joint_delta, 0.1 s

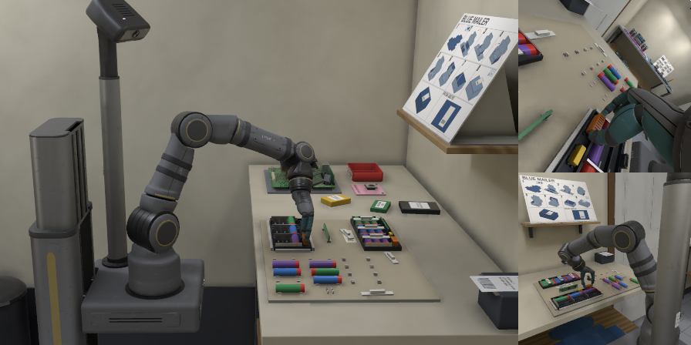R joints -45 20 -24 95 -26 82 118, 448 67 42, 0 0 -100, 1 -100 0, 19, tips 12 17 105, 12 58 105, 5 38 53. Torso joints 386. Base. Camera 264 -1561 668, 3 96 -27, 100 -3 1

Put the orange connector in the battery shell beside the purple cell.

R501504500505501491503485t501512498i502489498m500500500 B500500500
